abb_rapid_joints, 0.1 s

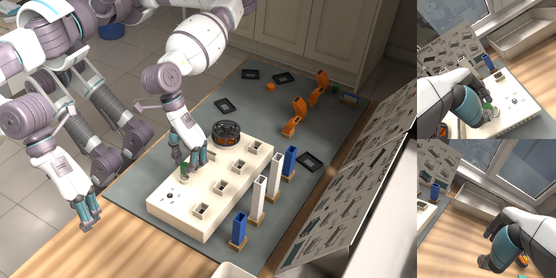R joints 143 92 -88 107 -103 77 -151, 641 -624 236, 0 0 -100, 97 -26 0, 45, tips 22 26 153, 30 90 155, 6 91 155. L joints 140 1 -98 92 72 -80 96, 691 -295 141, -10 -7 -99, -100 0 10, 14, tips 22 -40 153, 34 -75 154, 9 -74 155. Torso joints 291. Base. Camera 1241 -1024 1077, -40 62 -68, 83 55 1
T_ROB_R: MoveAbsJ [142.9,92.2,-87.9,106.9,-103.2,76.7,-150.6], vmax, fine, tool0;
T_ROB_R: g_MoveTo 44.5;
T_ROB_R: Set_thumb [21.6,25.5,152.8];
T_ROB_R: Set_index [29.6,90.4,154.5];
T_ROB_R: Set_middle [6.1,90.5,154.8];
T_ROB_L: MoveAbsJ [140.2,0.6,-97.7,92.4,72.5,-79.9,96.1], vmax, fine, tool0;
T_ROB_L: g_MoveTo 14.2;
T_ROB_L: Set_thumb [21.7,-40.1,153.0];
T_ROB_L: Set_index [33.8,-75.0,154.4];
T_ROB_L: Set_middle [9.0,-74.4,154.6];
Set_torso [290.6];
Set_base [0.0,0.0,0.0];

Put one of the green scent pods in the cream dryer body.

T_ROB_R: MoveAbsJ [142.9,92.2,-87.8,107.0,-103.1,76.7,-150.6], vmax, fine, tool0;
T_ROB_R: g_MoveTo 44.6;
T_ROB_R: Set_thumb [21.4,25.7,152.9];
T_ROB_R: Set_index [29.7,90.2,154.5];
T_ROB_L: MoveAbsJ [139.6,0.4,-97.8,92.6,72.1,-79.6,96.6], vmax, fine, tool0;
T_ROB_L: g_MoveTo 0.0;
T_ROB_L: Set_thumb [22.7,-54.5,149.0];
T_ROB_L: Set_index [32.5,-68.8,152.6];
T_ROB_L: Set_middle [8.5,-66.7,151.3];
Set_base [0.0,0.2,0.0];
